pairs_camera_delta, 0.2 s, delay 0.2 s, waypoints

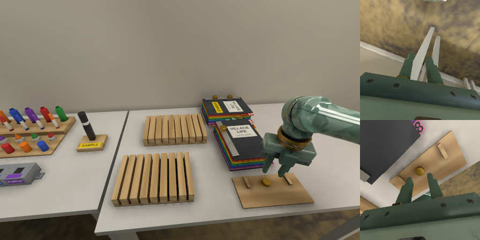R 282 152 476, 1 80 60, 94 21 -28, 33. L -190 487 475, 18 62 77, -97 24 3, 28. Base. Head -12 37. Camera 1337, 0 -80 -60

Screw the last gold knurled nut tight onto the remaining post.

R: position x=-5 y=+8 z=+4 rotation rx=+0.0 ry=-7.4 rz=-5.7 grip=-1 | L: position x=-1 y=+0 z=+1 | base forward=+0 left=+0 turn_left=+0.0
